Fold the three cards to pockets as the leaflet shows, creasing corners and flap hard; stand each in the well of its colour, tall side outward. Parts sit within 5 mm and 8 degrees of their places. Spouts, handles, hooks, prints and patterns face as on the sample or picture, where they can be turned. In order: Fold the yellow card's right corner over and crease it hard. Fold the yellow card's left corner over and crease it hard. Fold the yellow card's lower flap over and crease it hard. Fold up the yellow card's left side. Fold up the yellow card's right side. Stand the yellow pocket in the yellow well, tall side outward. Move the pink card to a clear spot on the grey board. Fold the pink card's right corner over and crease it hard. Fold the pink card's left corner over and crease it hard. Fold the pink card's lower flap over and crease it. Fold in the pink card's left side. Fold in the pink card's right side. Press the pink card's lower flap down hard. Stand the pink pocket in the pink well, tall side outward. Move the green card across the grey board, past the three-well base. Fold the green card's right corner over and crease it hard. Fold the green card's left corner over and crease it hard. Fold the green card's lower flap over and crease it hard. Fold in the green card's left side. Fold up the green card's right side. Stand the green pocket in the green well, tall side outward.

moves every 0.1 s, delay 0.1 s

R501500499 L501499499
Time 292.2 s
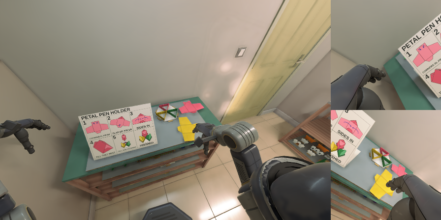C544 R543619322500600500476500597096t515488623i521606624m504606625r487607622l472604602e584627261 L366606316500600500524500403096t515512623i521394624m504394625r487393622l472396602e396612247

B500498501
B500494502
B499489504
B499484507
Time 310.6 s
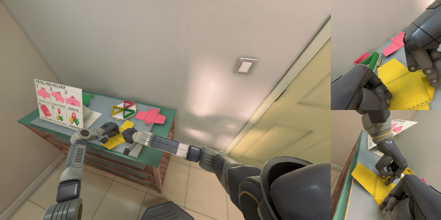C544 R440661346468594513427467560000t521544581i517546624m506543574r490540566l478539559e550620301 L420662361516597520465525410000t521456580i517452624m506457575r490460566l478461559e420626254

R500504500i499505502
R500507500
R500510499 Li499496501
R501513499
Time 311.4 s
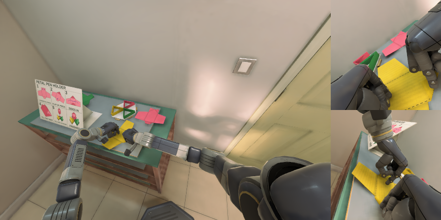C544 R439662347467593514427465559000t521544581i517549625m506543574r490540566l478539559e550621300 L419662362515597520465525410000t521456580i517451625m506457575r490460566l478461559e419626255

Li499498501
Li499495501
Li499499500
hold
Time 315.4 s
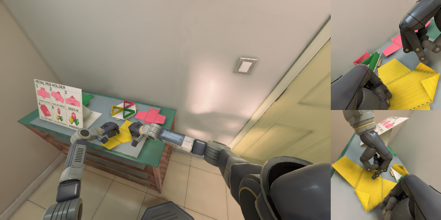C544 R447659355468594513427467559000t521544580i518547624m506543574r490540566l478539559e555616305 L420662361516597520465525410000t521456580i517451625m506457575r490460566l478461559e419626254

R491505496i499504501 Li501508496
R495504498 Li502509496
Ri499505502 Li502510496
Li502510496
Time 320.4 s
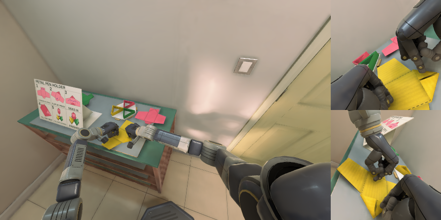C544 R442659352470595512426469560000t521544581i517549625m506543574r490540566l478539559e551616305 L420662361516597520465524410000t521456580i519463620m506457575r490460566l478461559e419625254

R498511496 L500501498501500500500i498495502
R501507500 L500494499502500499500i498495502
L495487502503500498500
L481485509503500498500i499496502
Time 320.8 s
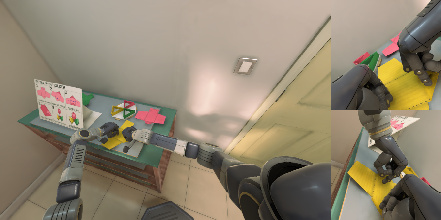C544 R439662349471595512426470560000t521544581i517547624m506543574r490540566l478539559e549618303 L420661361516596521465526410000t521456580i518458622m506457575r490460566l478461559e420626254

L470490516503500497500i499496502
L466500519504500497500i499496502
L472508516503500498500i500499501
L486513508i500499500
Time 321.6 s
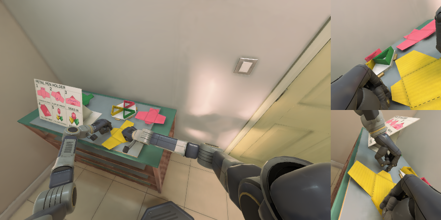C544 R439662348471595512426470560000t521544581i517547624m506543574r490540566l478539559e549618303 L405662369521594527466533412000t521456580i517452624m506457575r490460566l478461559e414618263

L505496497i499497501
L506495497i499497501
Ri499503501 L508494496
Ri499504501 L511494494
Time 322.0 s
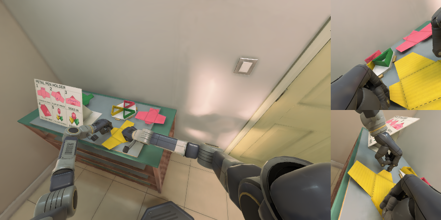C544 R439662349471595512426470560000t521544581i517548624m506543574r490540566l478539559e549618303 L407661368521594527466533412000t521456580i517449625m506457575r490460566l478461559e415620261

L513495493i500501500
L514496493
Ri499505502 L514499493i500503499
Ri500499500 L512504493i501506498
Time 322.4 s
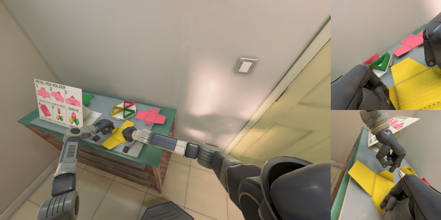C544 R439662348471595512426470560000t521544581i517549624m506543574r490540566l478539559e549618303 L412658365521594527466533412000t521456580i516448626m506457575r490460566l478461559e417623258

Ri499504501 L509505494i501506498
Ri500501500 L505503497i501506498
Ri500499499 L502501499i501506498
Ri500503501 Li501506498
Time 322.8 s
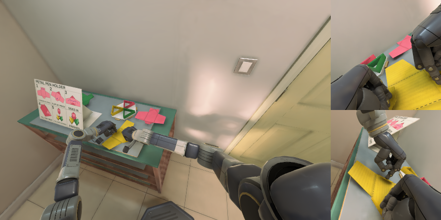C544 R439662348471595512426470560000t521544581i517549624m506543574r490540566l478539559e549618303 L416660363521594527466533412000t521456580i517453624m506457575r490460566l478461559e419625255

Ri501496499 Li501504498
Ri501495498 Li500501499
Ri501494498 Li500502499
Ri500496498 L500500500i500498500
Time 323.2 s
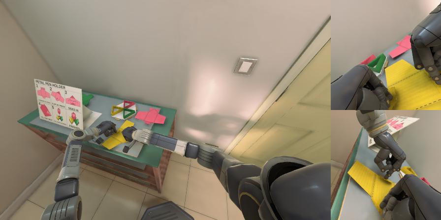C544 R439662349471595512426470560000t521544581i518548624m506543574r490540566l478539559e549618303 L416660363521594527466533412000t521457580i518456623m506457575r490460566l478461559e419625255

Li500497501
Ri501495498
Li499496501
Ri502491496
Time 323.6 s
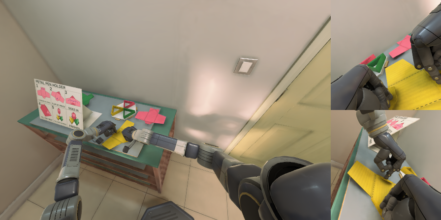C544 R439662349471595512426470560000t521544581i517547624m506543574r490540566l478539559e549618303 L416660363521594527466533412000t521457580i518455623m506457575r490460566l478461559e419625255

Ri501493497 Li499499500
Ri501492497 Li499498500
Ri501493497 L500500499
Ri501492496 L499501500i499497501
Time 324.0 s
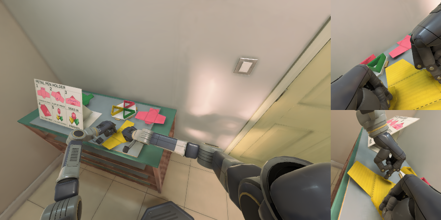C544 R439662349471595512426470560000t521544581i518543623m506543574r490540566l478539559e549618303 L416660363521594527466533412000t521457580i518455623m506457575r490460566l478461559e419625255

Ri501492496 L497503502
Ri500492496 L497502502i499496501
Ri499497498 L498501501i499496501
Ri500497498 L499501500i499496501
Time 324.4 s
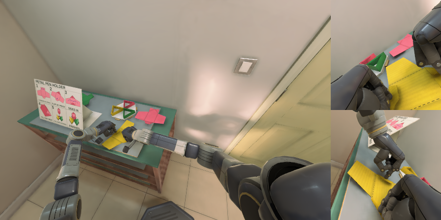C544 R439662349471595512426470560000t521544580i519538620m506543574r490540566l478539559e549618303 L414661364521594527466533412000t521456580i518454624m506457575r490460566l478461559e419624256

Ri501497498 L500501500i499495501
Ri500499500 L500503500
L501506499
Ri501498499 L502511499i499494502
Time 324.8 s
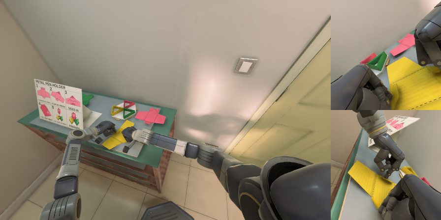C544 R439662349471595512426470560000t521544580i519536619m506543574r490540566l478539559e549618303 L414661365521594527466533412000t521456580i517453624m506457575r490460566l478461559e418624257

Ri501497499 L502514499i499495501
Ri500499499 Li499494502
Ri501497499 L501514499
Ri500498499 Li499494502
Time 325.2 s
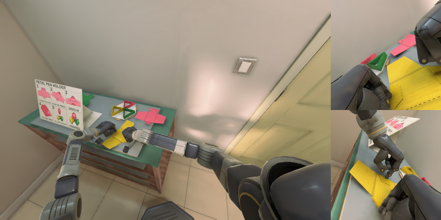C544 R439662349471595512426470560000t521543581i519539621m506543574r490540566l478539559e548618304 L413662366521593529466534412000t521456580i517451625m506457575r490460566l478461559e418624258

Ri499498498 Li499497501
Ri498501500
Ri497502500
Ri496504501 Li499500500
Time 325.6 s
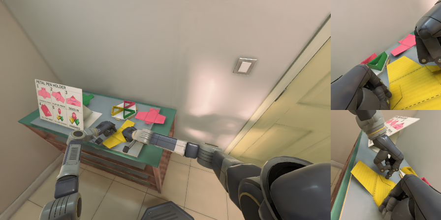C544 R439662349471595512426470560000t521543581i519540621m506543574r490540566l478539559e548618304 L413662366521593529466535413000t521456580i517449625m506457575r490460566l478461559e418624258

Ri496504501
Li500501500
hold
Ri497503501 Li500502499
Ri497502501
Li500502499
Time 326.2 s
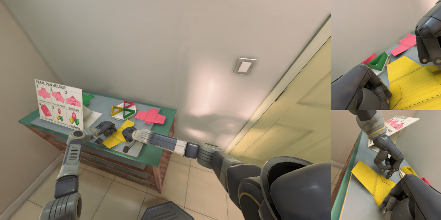C544 R439662349471595512426470560000t521544581i518542622m506543574r490540566l478539559e548618304 L413662366521593529466535413000t521456580i517449626m506457575r490460566l478461559e418624258

Ri498501500 Li500504499
Ri498500500 Li501505499
hold
hold
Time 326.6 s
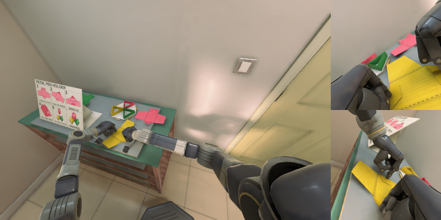C544 R439662349471595512426470560000t521544581i518542622m506543574r490540566l478539559e548618304 L413662366521593529466535413000t521456580i517449626m506457575r490460566l478461559e418624258

Li501506498
Li501507498
hold
Li501508497
Ri498501500 Li501507498
Li501507497
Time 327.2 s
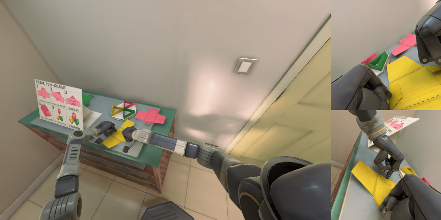C544 R439662349471595512426470560000t521544581i518541622m506543574r490540566l478539559e548618304 L413662366521593529466535413000t521456580i517451625m506457575r490460566l478461559e418624258

hold
L502511496i501508497
L503500497494500502500
L506490500490500504500
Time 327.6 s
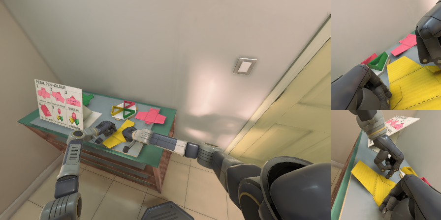C544 R439662349471595512426470560000t521544581i518542622m506543574r490540566l478539559e548618304 L413662365521594528466534412000t521456580i517449625m506457575r490460566l478461559e418624258

Ri498501500 L517484512491500505500i501508497e492488516
L528484522492500505500i500498501
L532492525492500505500
L533497527492500505500i499496501
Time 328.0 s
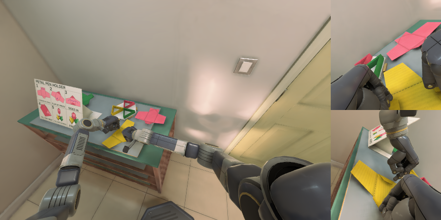C544 R439662349471595512426470560000t521544581i518541621m506543574r490540566l478539559e549618303 L422657371514598514464518408000t521456580i518456623m506457575r490460566l478461559e416619264

Ri498500500 L533499527492500505500i499497501
Ri499500500 L532500526493500505500
Ri499499500 L532503525493500505500i500498501
L529506523493500504500
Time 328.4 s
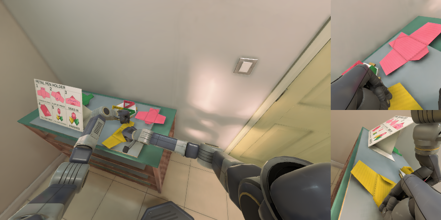C544 R439662348471595512426470560000t521544581i519541621m506543574r490540566l478539559e549618303 L435657383507600502463504407000t521456580i517453624m506457575r490460566l478461559e420609279

L517507513
Ri499499499 L505506503500499501500
L500503498
hold
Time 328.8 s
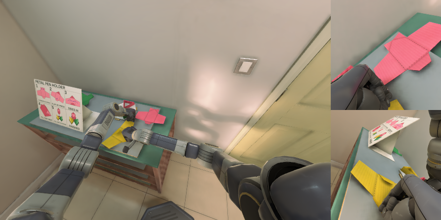C544 R439662348471595512426470560000t521544581i519541621m506543574r490540566l478539559e548618303 L441660388504600497464498407000t521456580i518453624m506457575r490460566l478461559e427601289

Ri499499500
hold
R501501499
R501496499
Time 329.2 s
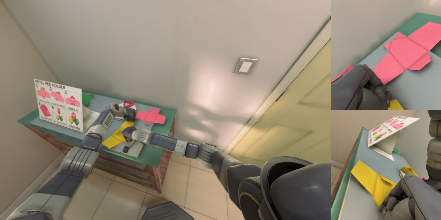C544 R439662348471595512426470560000t521544580i519540621m506543574r490540566l478539559e549618303 L441660388504600497464499407000t521456580i518453624m506457575r490460566l478461559e427602288

R501491500
R500491503i498503501
R499496504i499506502
R500505502i499506503
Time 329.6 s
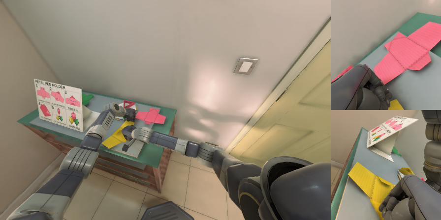C544 R439659349471595512426470560000t521544580i518542622m506543574r490540566l478539559e549617303 L442660387504600497464499407000t521456580i518453624m506457575r490460566l478461559e427602288

R500512500500500499500i499503501 L500500499
R500510499499500497500 L500504500
R500505499498500495500 L499506499
R500506499498500495500 L497504495
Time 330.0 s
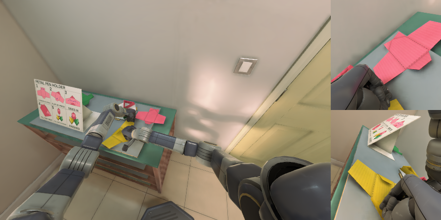C544 R439662350474596511425472560000t521544581i518546624m506543574r490540566l478539559e547616304 L441662388504600497464499407000t521456580i518453624m506457575r490460566l478461559e428601289

L496500492
Ri500501501 L496494491
L494487491i499500500
Ri500501501 L489481488
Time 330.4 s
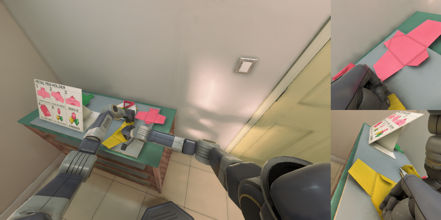C544 R438661350476597510424475560000t521544581i518545623m506543574r490540566l478539559e546615306 L440660385504600497464499407000t521456580i517451625m506457575r490460566l478461559e426604286

Ri499502501 L483478485
Ri499504501 L477480482e481504487
L474485480501501499500
Ri499505501 L474489477505501496500
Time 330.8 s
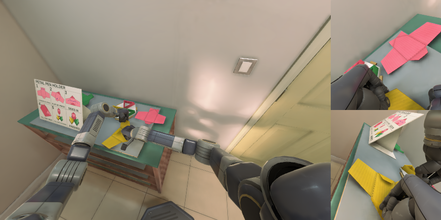C544 R438662350476597510424475560000t521544581i518546624m506543574r490540566l478539559e546615306 L431652378504600498464499407000t521456580i517452625m506457575r490460566l478461559e418607280

Ri499503501 L476495474510500494500
Ri499504502 L479503472512500493500
Ri499505502 L483510473513501492500i500501500
Ri499504501 L487514477513501492500
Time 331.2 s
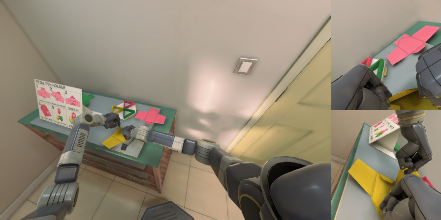C544 R439662350476597510424475560000t521544581i518546624m506543574r490540566l478539559e546615306 L421651368513598513464517408000t521456580i517452625m506457575r490460566l478461559e415618265

Ri499503501 L491514483512500493500
Ri499503501 L495509491507500496500i500501500
hold
Ri500502501
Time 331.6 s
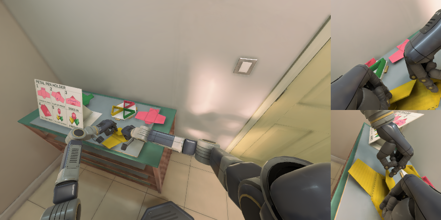C544 R439662350476597510424475560000t521544581i517546624m506543574r490540566l478539559e546615306 L418655362521594527466533412000t521456580i517452625m506457575r490460566l478461559e419625254

Ri500501500 L501500500500500500500
Ri500501500
L499497498
L495487490
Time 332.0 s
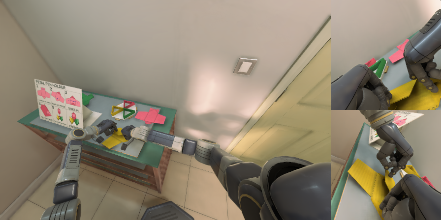C544 R438662350476597510424475560000t521544581i518546623m506543574r490540566l478539559e546615306 L418655362521594527466533412000t521456580i517453624m506457575r490460566l478461559e419625254

L490481480501500499500
R502506498i500500501 L484489469506500496500i500499500
Ri500499500 L479502461511500493500
L478511460513501492500
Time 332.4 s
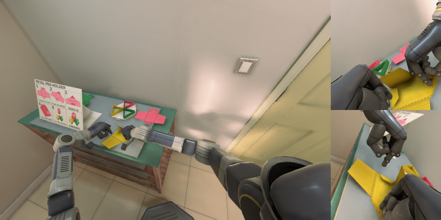C544 R439662350476597510424475560000t521544581i518546624m506543574r490540566l478539559e546615306 L413650352524591533467540414000t521456580i518454624m506457575r490460566l478461559e420628247

Ri500496498 L479517462514501493500
L482520468513501493500i500498501
Ri501496498 L486520475511500493500
Ri501496498 L493518485506500496500
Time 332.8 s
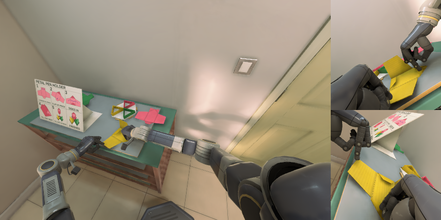C544 R439662351476597510424475560000t521544581i518545623m506543574r490540566l478539559e546615306 L404657337534579551473560425000t521456580i518454624m506457575r490460566l478461559e428633238

Ri501496498 L499516495
L503508503
L505500507
Ri500495498 L505493508
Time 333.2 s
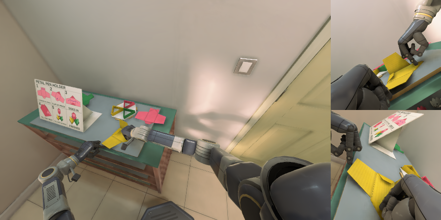C544 R439662351476597510424475560000t521544581i518545623m506543574r490540566l478539559e546615306 L404663336536576553474563427000t521456580i518453624m506457575r490460566l478461559e429633237

L505487508
Ri501494498 L508481512i499499500
Ri501493497 L512478518
L514479523i499498501
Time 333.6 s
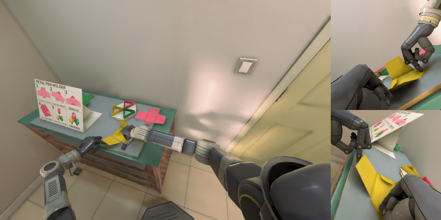C544 R439662351476597510424475560000t521544581i518543623m506543574r490540566l478539559e546615306 L406656341536577553474563427000t521456580i518454624m506457575r490460566l478461559e428633238

Ri501494497 L515483525499500501500e491497508
L517488528495500503500
Ri501495498 L518493529490500506500i499498501
Ri501496498 L518500529488499508500i500499500
